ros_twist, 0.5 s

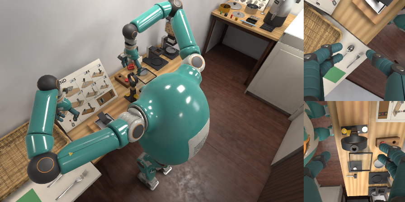R 310 -46 331, 0 0 -100, 100 -1 0, 92, tips 0 -55 145, 12 54 147, -12 54 147. L 294 383 303, 1 0 -100, -79 -61 0, 44, tips 0 31 146, 12 -30 147, -12 -30 147. Base. Camera -299 487 1059, 40 -48 -79, -73 -68 4

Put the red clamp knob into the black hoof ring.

right_twist: {linear: {x: 0.038, y: -0.024, z: -0.018}, angular: {x: 0.00, y: 0.00, z: 0.73}}
right_gripper: {position: 0.067}
right_thumb: {thumb_x: 0.000, thumb_y: 0.026, thumb_z: 0.000}
right_index: {index_x: 0.000, index_y: -0.027, index_z: 0.000}
right_middle: {middle_x: 0.000, middle_y: -0.027, middle_z: 0.000}
left_twist: {linear: {x: 0.000, y: 0.000, z: 0.000}, angular: {x: 0.00, y: 0.00, z: 0.00}}
left_gripper: {position: 0.044}
left_thumb: {thumb_x: 0.000, thumb_y: 0.000, thumb_z: 0.000}
left_index: {index_x: 0.000, index_y: 0.000, index_z: 0.000}
left_middle: {middle_x: 0.000, middle_y: 0.000, middle_z: 0.000}
cmd_vel: {linear: {x: 0.000, y: 0.000}, angular: {z: 0.000}}
